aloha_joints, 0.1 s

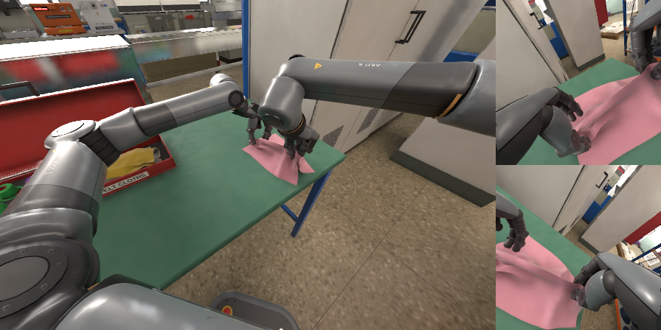R joints 105 43 -84 95 -105 100 -68, 531 -25 76, 0 -1 -100, 74 -67 1, 0, tips 17 41 122, 24 54 125, 6 51 123, -14 43 57. L joints 67 60 -56 98 91 -59 14, 634 102 40, -16 -16 -97, -77 63 2, 40, tips 17 -18 124, 26 -75 124, 6 -75 125, -13 -40 66. Torso joints 462. Base. Head 14 46. Camera 129 20 418, 68 17 -72, 25 -97 0
[1.163, 1.047, -0.975, 1.706, 1.589, -1.029, 0.242, 0.42, 0.017, -0.018, 0.124, 0.026, -0.075, 0.124, 0.006, -0.075, 0.125, -0.013, -0.040, 0.066, 1.825, 0.756, -1.473, 1.655, -1.824, 1.738, -1.190, 0.00, 0.017, 0.041, 0.122, 0.024, 0.054, 0.125, 0.006, 0.051, 0.123, -0.014, 0.043, 0.057, 0.462, 0.000, 0.000, 0.000, 0.249, 0.798]

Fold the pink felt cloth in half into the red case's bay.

[1.152, 1.045, -0.973, 1.705, 1.593, -1.020, 0.238, 0.42, 0.017, -0.019, 0.124, 0.026, -0.075, 0.124, 0.006, -0.075, 0.125, -0.014, -0.040, 0.066, 1.825, 0.756, -1.473, 1.655, -1.824, 1.738, -1.190, 0.00, 0.022, 0.075, 0.103, 0.022, 0.034, 0.115, 0.006, 0.037, 0.114, -0.013, 0.043, 0.057, 0.462, 0.000, 0.000, 0.000, 0.249, 0.798]
